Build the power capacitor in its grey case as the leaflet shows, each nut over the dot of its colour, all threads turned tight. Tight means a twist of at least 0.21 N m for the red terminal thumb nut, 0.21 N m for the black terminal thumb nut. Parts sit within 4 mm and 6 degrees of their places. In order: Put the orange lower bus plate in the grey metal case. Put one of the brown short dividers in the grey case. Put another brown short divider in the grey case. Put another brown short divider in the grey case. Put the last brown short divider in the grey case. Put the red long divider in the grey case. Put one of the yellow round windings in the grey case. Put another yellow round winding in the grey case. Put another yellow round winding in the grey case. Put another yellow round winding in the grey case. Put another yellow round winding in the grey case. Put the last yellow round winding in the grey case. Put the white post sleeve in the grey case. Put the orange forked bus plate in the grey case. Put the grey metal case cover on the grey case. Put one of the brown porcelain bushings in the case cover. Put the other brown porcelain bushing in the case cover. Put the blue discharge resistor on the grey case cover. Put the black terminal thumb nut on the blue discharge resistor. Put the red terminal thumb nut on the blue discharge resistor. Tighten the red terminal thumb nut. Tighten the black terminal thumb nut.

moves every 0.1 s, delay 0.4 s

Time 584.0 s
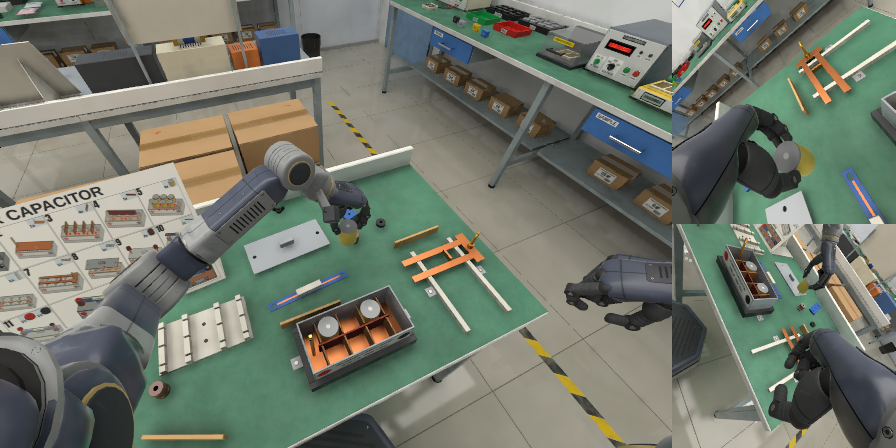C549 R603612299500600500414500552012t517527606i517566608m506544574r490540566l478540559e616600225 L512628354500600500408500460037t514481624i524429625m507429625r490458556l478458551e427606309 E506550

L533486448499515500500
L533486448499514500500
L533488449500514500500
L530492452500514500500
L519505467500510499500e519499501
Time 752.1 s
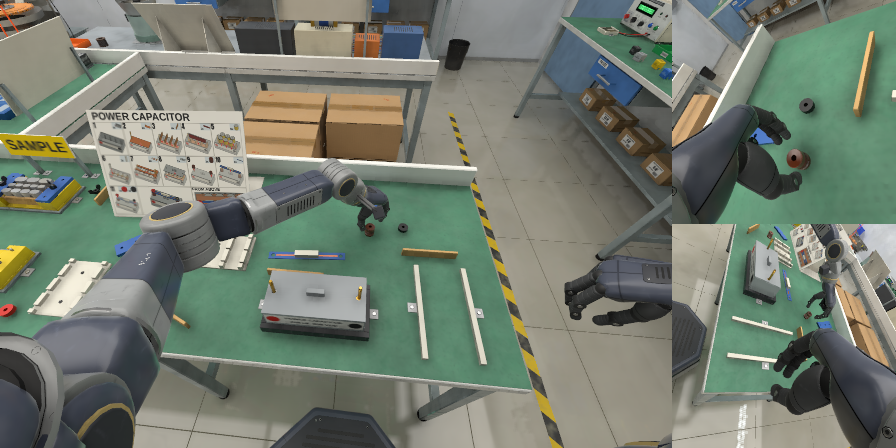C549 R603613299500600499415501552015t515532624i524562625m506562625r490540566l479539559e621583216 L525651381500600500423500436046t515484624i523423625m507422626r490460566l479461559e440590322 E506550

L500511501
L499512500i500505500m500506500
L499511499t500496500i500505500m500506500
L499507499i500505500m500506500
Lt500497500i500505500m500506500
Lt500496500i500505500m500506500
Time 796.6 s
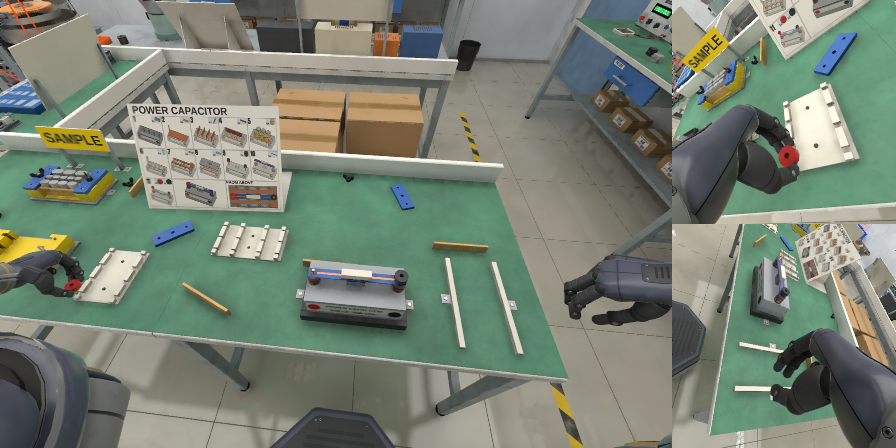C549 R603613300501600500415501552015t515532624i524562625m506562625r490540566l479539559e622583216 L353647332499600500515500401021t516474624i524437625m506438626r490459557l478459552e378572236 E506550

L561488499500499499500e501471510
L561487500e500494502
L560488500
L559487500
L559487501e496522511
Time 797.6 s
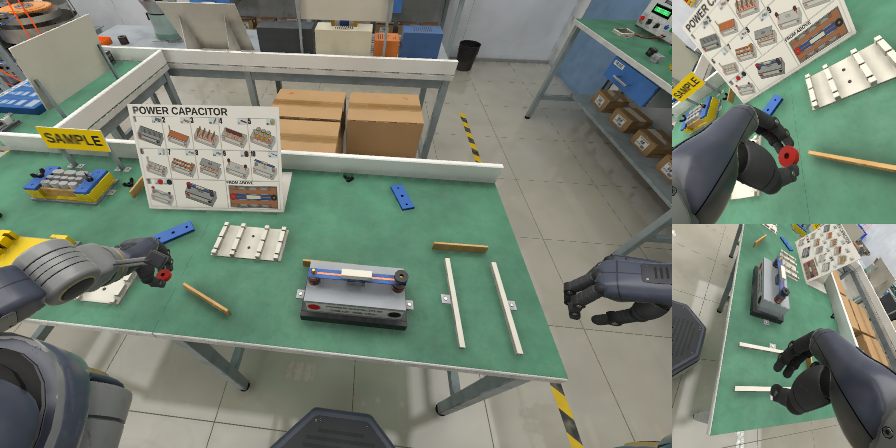C549 R603613300500600500415500552015t515532624i524562625m506562625r490540566l479539559e622583217 L414635332500600500516500401021t515474624i523438625m506438626r490457556l478458551e376561243 E506550

L560488499e516517573
L560487499e527514578
L559487500500499500500e538511579
L559488499e550509575
L560489499e558506568
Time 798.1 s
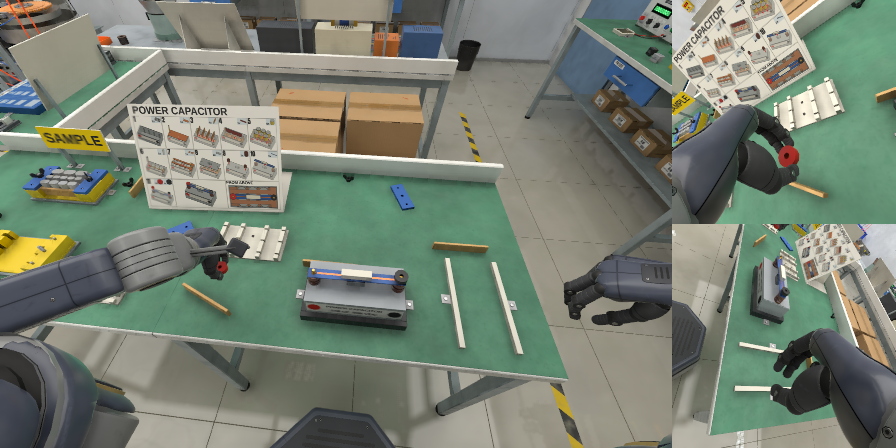C549 R603613300500600500415500552015t515532624i524562625m506562625r490540566l479539559e622583216 L447628332500600500516500401021t515474624i523438625m506438626r490457556l478458551e379571274 E506550

L559491499e563506557
L553496499e559505542
L534508499
L514516499
L502512498
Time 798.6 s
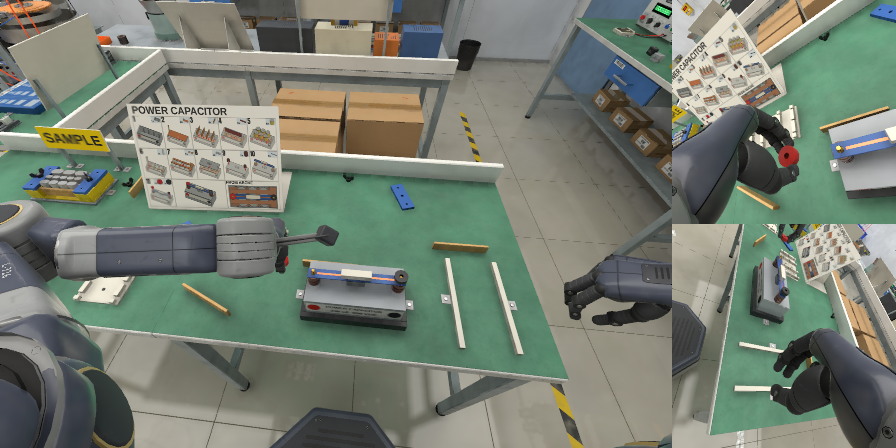C549 R603613299500600500415500552015t515532624i524562625m506562625r490540566l479539559e622583216 L477622332500600500517500401021t515474624i523438625m506438626r490457556l478458551e399575307 E506550

hold
L499500499
hold
Lt499483495i499509497
L499502499502501501500
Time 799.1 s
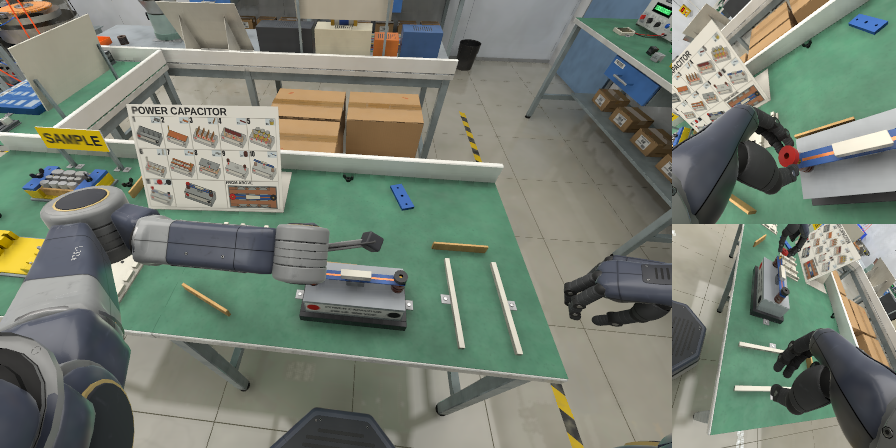C549 R603613299500600500415500552015t515532624i524562625m506562625r490540566l479539559e622583216 L489626332500600500517500401021t515474624i523438625m506438626r490457556l478458551e417579318 E506550

L498505499503501502500
L499506498
L499507499
L499507499t502482496
L498506499
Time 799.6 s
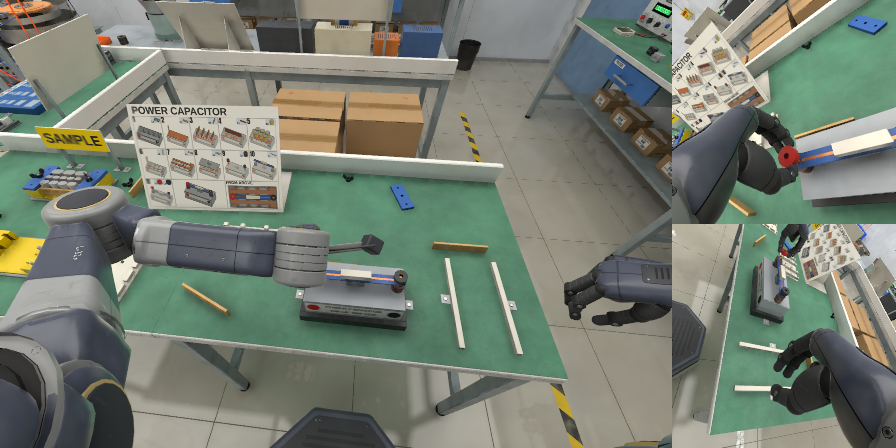C549 R603613299500600500415500552015t515532624i524562625m506562625r490540566l479539559e621583216 L489627332499600502516502401021t514474624i524438625m506438626r490457556l478458551e417579318 E506550

L498506499
hold
hold
L498503499
L498499499
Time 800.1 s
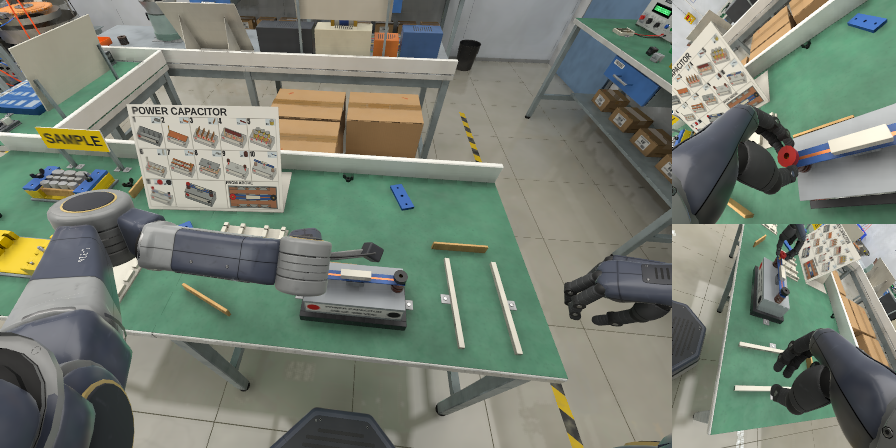C549 R603613300500600500415500552015t515532624i524562625m506562625r490540566l479539559e621583216 L489630333499600503516504401020t514474624i524438625m506439625r490457556l478458551e417580318 E506550

L498495499
L498492499e501494502
L499490499e501494502
Le501496501
hold
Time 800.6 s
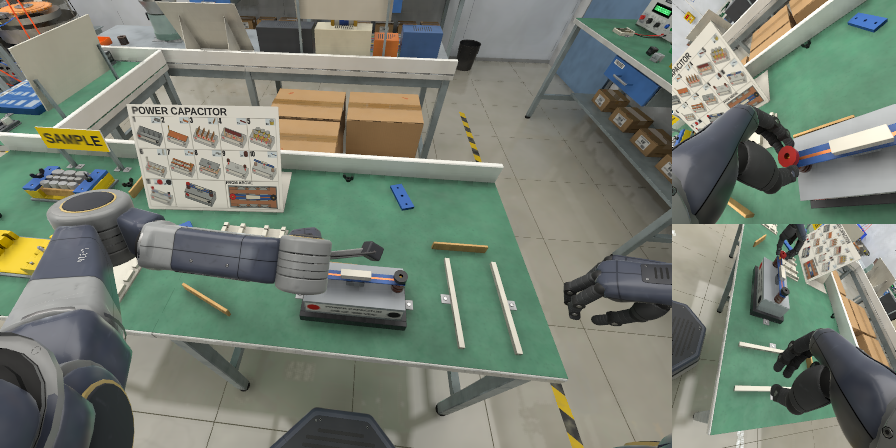C549 R603613300500600500415500552015t515532624i524562625m506562625r490540566l479539559e621583216 L489629332498600503516503401021t514474625i524438625m506439625r490457556l478458551e417580318 E506550

L499499499
Lt502482495
hold
L498502500498499499500
L497504500496499498500
L498506500496500498500
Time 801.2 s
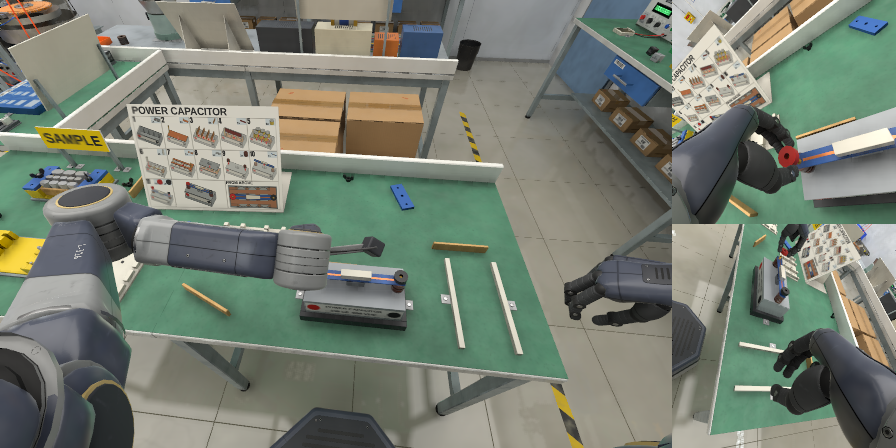C549 R603613299500600500415500552015t515532624i524562625m506562625r490540566l479539559e621583216 L489626332498600503516503401021t514474625i524438625m506439625r490457556l478458551e417578319 E506550

L498507499
L499507499
L499506499
L499504499
hold
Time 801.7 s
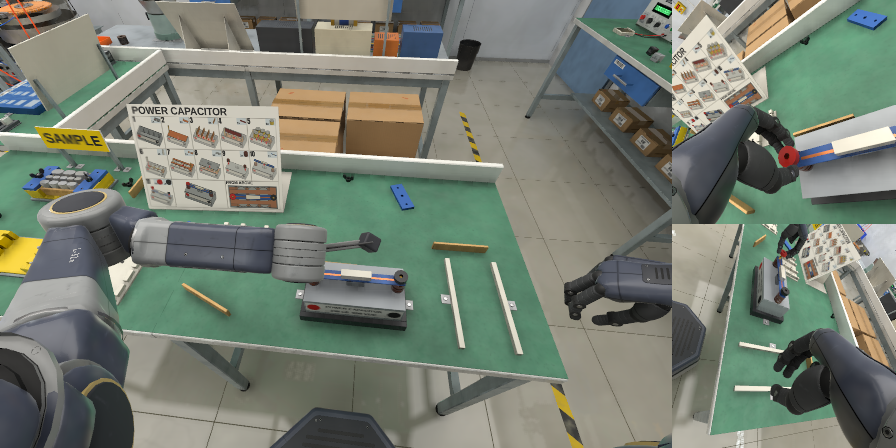C549 R603613299500600500415500552015t515532624i524562625m506562625r490540566l479539559e621583216 L489629332501600498517498401021t514474625i524438625m506439625r490457556l478458551e415580317 E506550

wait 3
Lt503481495m500509497
L498499498
hold
hold
R484500505500490500500t500495500i500505500m500505500 L498499498500513500500
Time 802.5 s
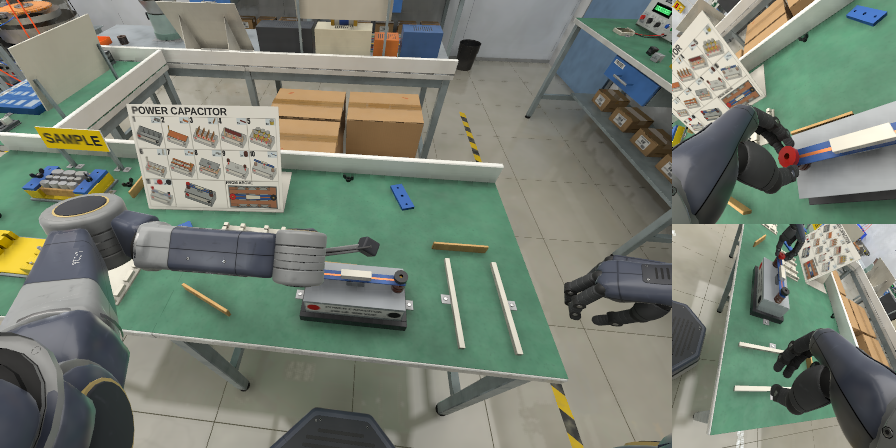C549 R603613299500600500415500552015t515532624i524562625m506562625r490540566l479539559e621583216 L489631332500600498517498401021t515474625i524438625m506439626r490457556l478458551e415581317 E506550

R468501511500478500500t500489500i500511500m500511500 L498499498500527500500e471486486
R458502515500472500500 L498499499500532500500
R455502517500470500500e510495551 L499499499500533500500t499483495i498510497m500509496e468482481
R453502517500468500500e507494557 L499499498500534499500
R453502517501468500500e502495560 L499499498500535499500
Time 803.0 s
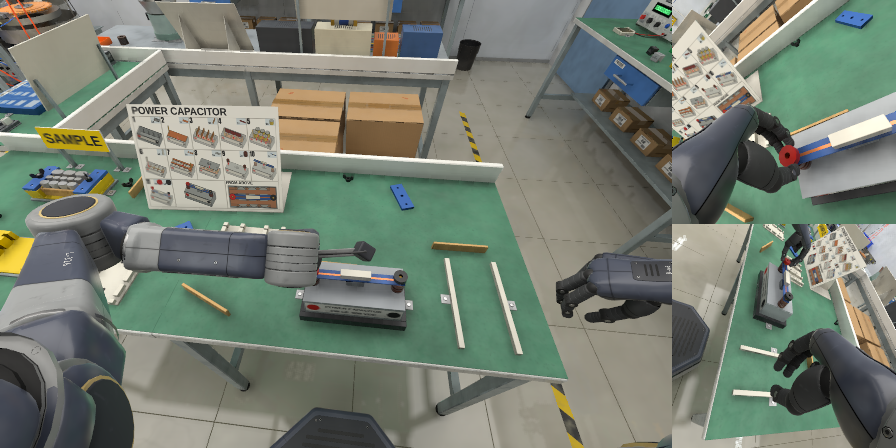C549 R598613301500600500410500543020t515530624i524565625m506564625r490540566l479539559e622583218 L488631332500600498503498400021t517473625i524437625m506439626r490457556l478458551e412580316 E506550

R453502517500468500500e496495564 L499499497499535500500
R454502517500468500500e489495566 L498499497499534500500
R455502517500469500500e482495564 L498500497500533499500
R455502516501470500500e476494562 L498500497500533499500
R456502515501470500500e470494559 L498499497500532500500e500487499
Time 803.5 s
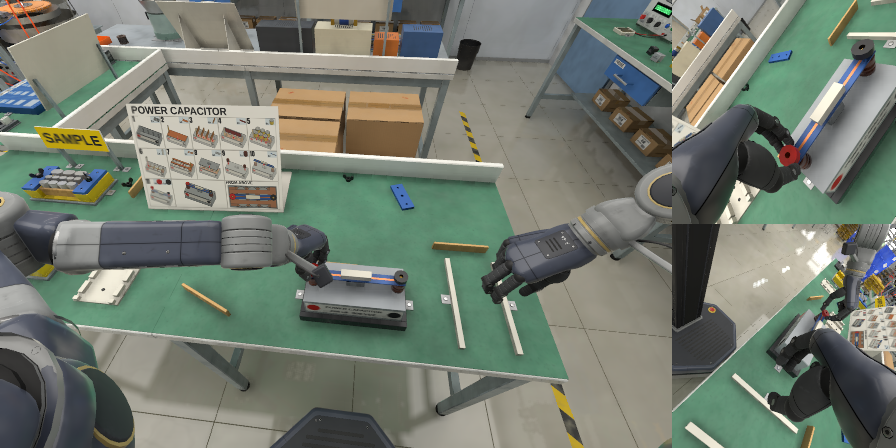C549 R572615312500600500402500479037t515521624i524573625m506573625r490540566l479539559e626580254 L489630332498600498438498422021t517473625i524437625m507438626r490457556l478458551e395567304 E506550

R457502515500471500500e464493556 L498499498500531500500
R458504515500471501500e461484552 L497499498499531500500
R460508514500470501500e459477547 L497499497499533500500
R470514510501479500500e467481533 L498499497500534500500
R484519504501491500500e482496515 L498499497500535500500
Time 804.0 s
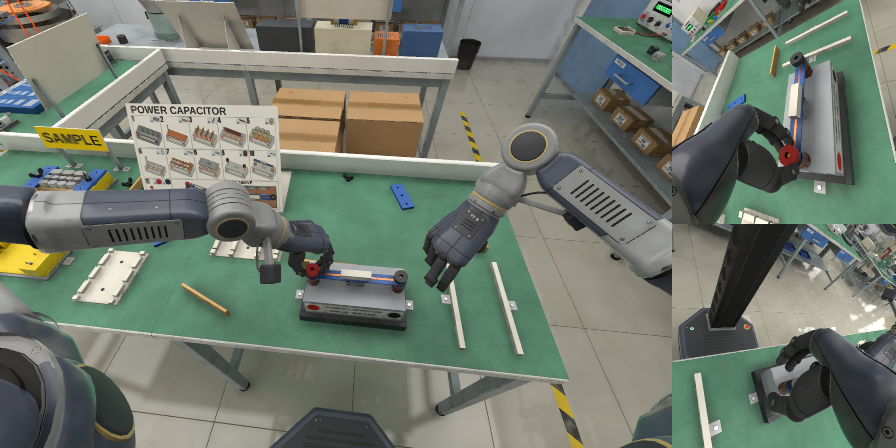C549 R550616321500600500427500432037t515521624i524573625m506573625r490540566l479539559e616578281 L489630331498600499406498466021t516473624i524437625m507437626r490457556l478458551e393557302 E506550

R495515500e494503504 L498499497500535500500t499485496m499512495
Re498503501 L498499497499534500500
L497499498499534501500
L497499498500534501500t502484495
R499500499 L497499498500534501500e528500520
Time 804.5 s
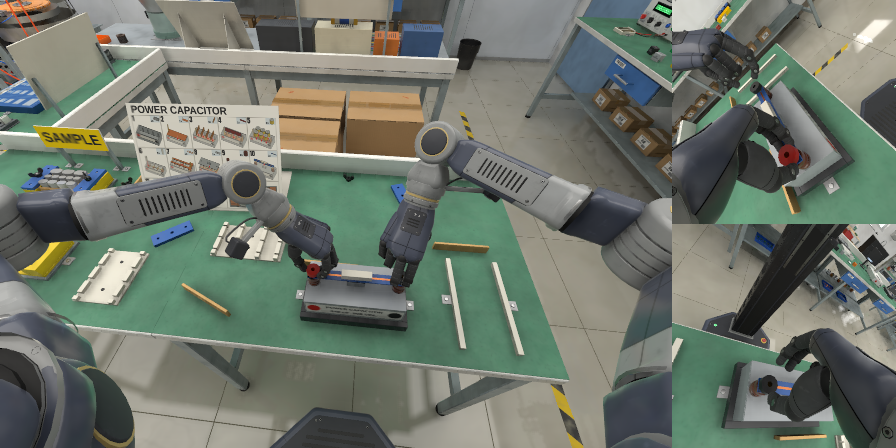C550 R535624326500600500456500410037t515521624i524573625m506573625r490540566l479539559e598570301 L489630331499600501406499533021t515472624i524437625m506437626r490457556l478458551e399568307 E506550

L497499498500534501500
L497499499500535501500e530495518
L497499499500534500500
L497499499500524501500
L497499499500510501500
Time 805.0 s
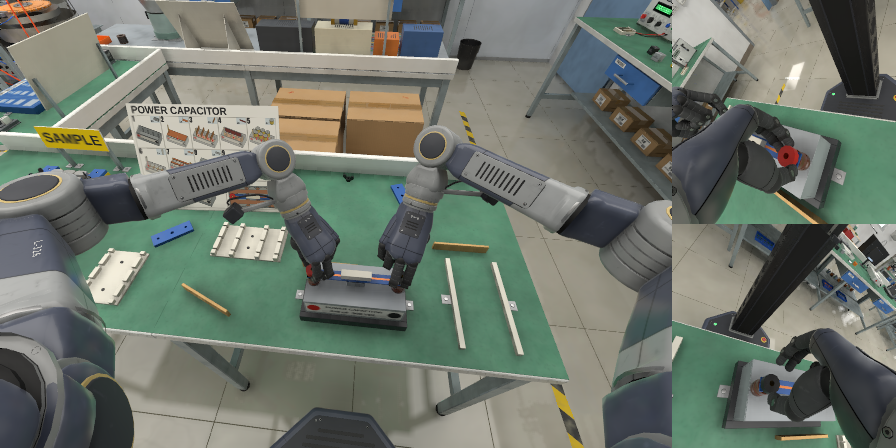C549 R535624327500600500456500410037t515521624i524573625m506573625r490540566l479539559e598571301 L489631331499600501444498583021t513473624i524438625m506437626r490457556l478458551e412571317 E506550

hold
Lt503482495i498508497
Lt503484496i498507498m500509496
R499501499 L497498500500499500500t501493498i499503499m500504498
R499504499 L498498501499497500500t500501500i501500500m500499500
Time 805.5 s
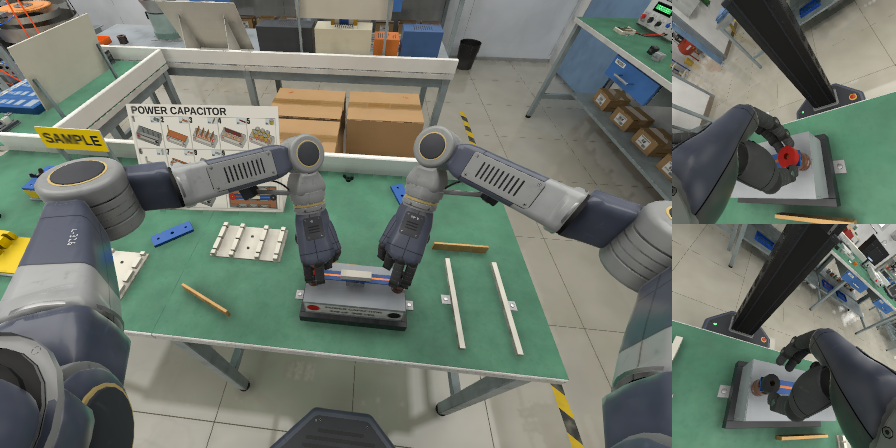C549 R535624327500600500456500410037t515521624i524573625m506573625r490540566l479539559e598571301 L489631331500600501475499597021t514474624i524438625m506438626r490457556l478458551e420570321 E506550

R499506499 L498497501499491500500t500502500i501499500m500499500
R499507499 L498497501500483500500t500503500i500498500m500498500e487499494
R499507499 L498497500500470500500t500504500i500497500m500497500
R499507499 L499496500500456500500t501503500i500494500m500494499r500501502l500501501e464501479
R499507499 L499497500500448500500t501501500i500494500m500495498r500502506l500501503e458499472
R500506499500501499500 L499498499500446500500t501499500i500496500r500502504e459495469
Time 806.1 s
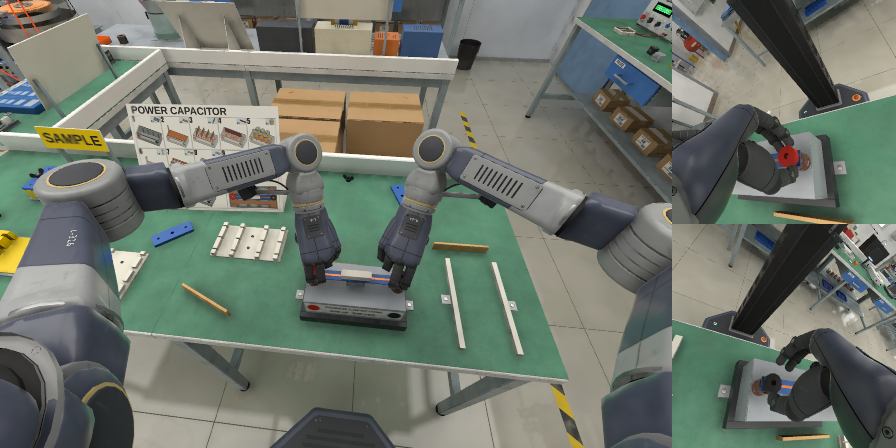C549 R535626327500600500456500410037t515521624i524573625m506573625r490540566l479539559e598572301 L489630331500600500469500595024t514475624i524436625m506436626r490457556l478458551e419570320 E506550

R500504499 L500499499501447499500i500499500m500499500r500503504l501501506
R500501499500500500500 L501499499501449499500m500501500r500502504l501500503e474478476
L501498499500455500500l500500503e486460487
L500499499500464500500l500500502
L500500499501471499500r500500502
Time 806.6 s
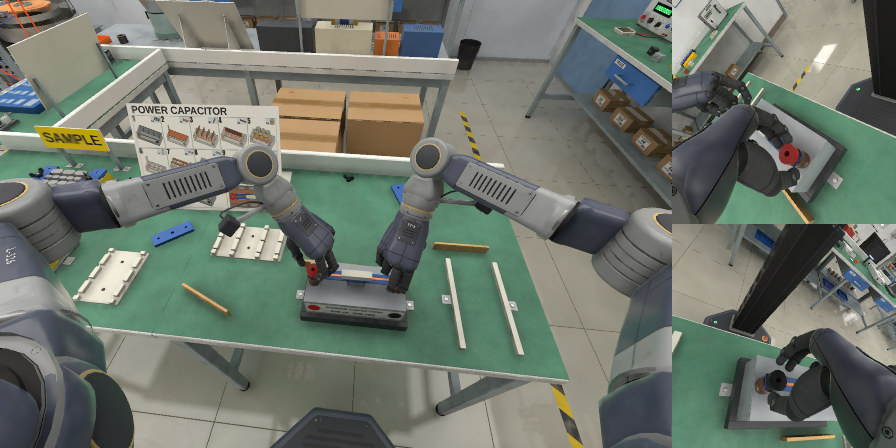C549 R535630327501600500455500411037t515521624i524573625m506573625r490540566l479539559e598574301 L489629331499600500406499534034t514478624i524429626m506428625r490459560l478460554e397568305 E506550

L500500498501473499500e502481499
L500499498500473500500e502498501
L501499498500472500500r500499501l501501501
L501499499500471500500
L501499500500470500500
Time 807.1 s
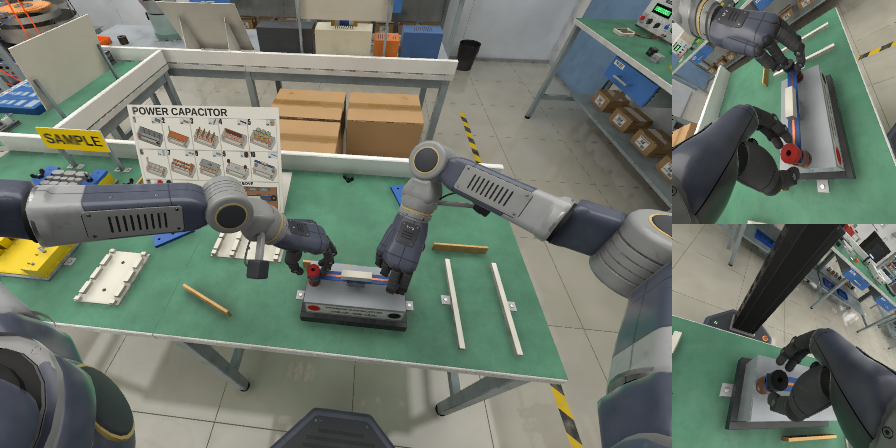C549 R535631327500600500455500411037t515521624i524573625m506573625r490540566l479539559e598575301 L488630332499600500407500464033t514477624i524429625m506429625r490461565l478460558e394551302 E506550

L501500500500463500500
L501501500501454500500e530533527
L501502499501448501500
L501502499500447501500e554532534
L500502499500462501500
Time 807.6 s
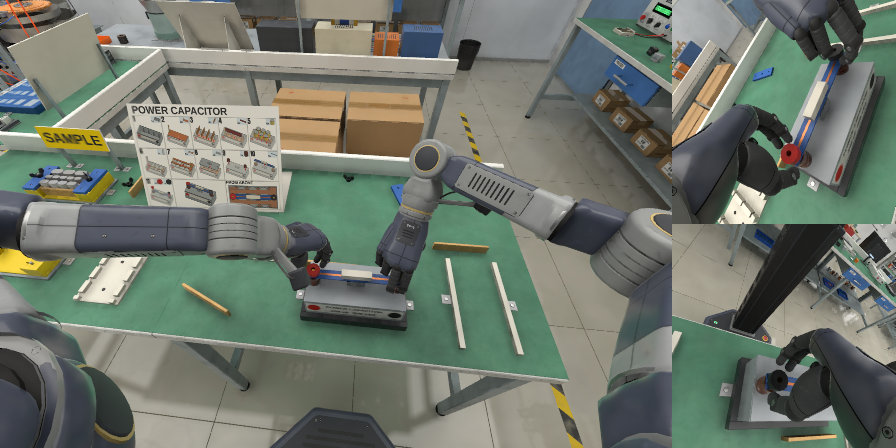C549 R535630327500600500455500411037t515521624i524573625m506573625r490540566l479539559e598574301 L489629331500600499435499424033t515477624i524429625m506429625r490460566l479461560e395560303 E506550

hold
L499501498500497501500
hold
Rt500501500i499499500m500499500 Lt500499500i500502500m501501500
R500500499500501500500t500509500i500490500m500490500 L501500499500501501500t500490500i500505500m501510500
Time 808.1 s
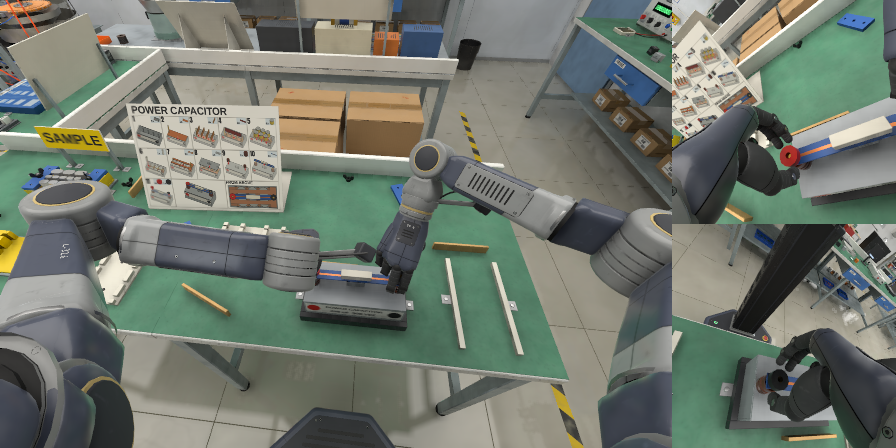C549 R535631327500600500455500411037t515521624i524573625m506573625r490540566l479539559e597574301 L488630332501600500516500401033t515477624i524429625m506429625r490460566l479461560e415577317 E506550

R500500499500503500500t500511500i500488500m500489500 L502501499500503501500t500495500i500505500
R500500499500505500500t500508500i500492500m500493500 L501501499500507501500t500495500i500506500m500505500
R500499499500505500500t501505499i499500499m500501499r500501499 L501500499500512500500t501501500i500506500m499500500e488490496
R500499499500506500500t502515495i498496497m500497497r500500497l500501498 L501500499500520499500t501491498i499503499m499504498
R500500499500508500500t503524491i498490496m500492495l501500497 L501500499500529500500t502481494i498507497m499509496r500500497l500500498
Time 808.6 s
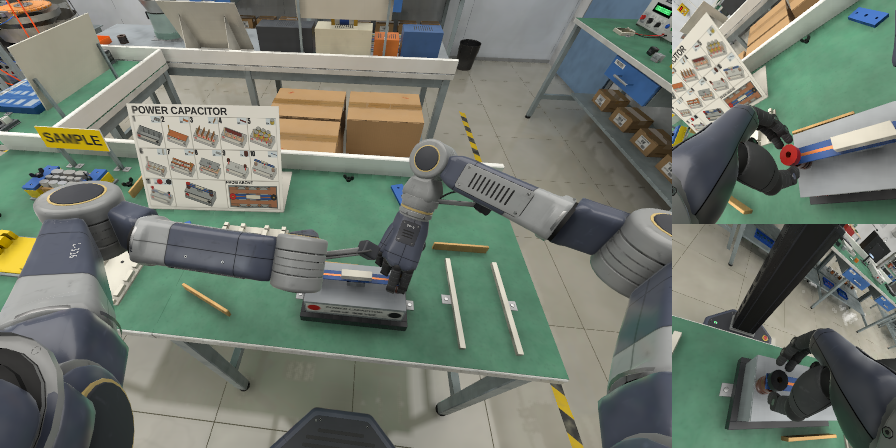C549 R535631327501600500454500411028t515525624i524568625m506568625r490540566l479539559e598574301 L489631331500600500516500401025t514474625i524432626m507434625r490460566l479461560e416577318 E506550

R499499499500516500500t503521493r500500497l501501497e511502490 L501500498500534500500t502478493i498507497m500510496e468482480
R499499498500527500500t502515496m500493498r500500497l501501498 L502499498500535499500l501500497
R499499498500533501500t502518495i498488497m500492498r500500497l501500498e523504478 L502499498500535499500i499508498r500500497
R499499499501535501500t502522493i498488497m499491498r500500497l500500498 L501499497500535499500l501499497
R499499499500535500500t502525491i498488497m499491497r500500497l500500498 L501499497500534499500r500500497e490467488
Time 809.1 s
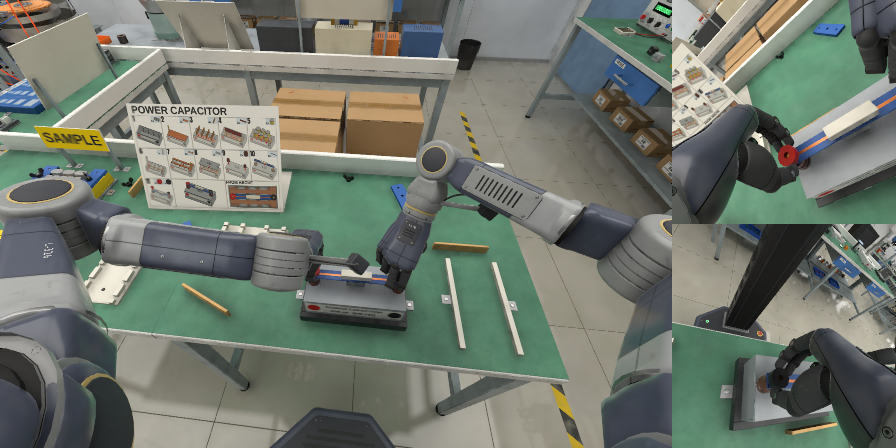C549 R535631327501600500442500418021t515530623i524567625m506565624r490540563l479539557e602575298 L489631331499600500478500402021t515472624i523436625m506437625r490460565l479461559e404569311 E506550

R499499499500534500500l500500498 L501500496499534499500m500511496r500500497l500500498
R499499499500531501500r500501498l500501498 L500499496499531499500t502478493i499510497m500512495l500500498
R499499499501527501500t503525491r500501498l500501498e514499480 L500499497500527499500t503475491i499512496m500514494r499499497l500500498
R499499498501525500500 L500499498500525500500t503474491i498512496m500515494l500499498e499503500
R499499498500527500500 L500499498500527500500t504474491e491535498
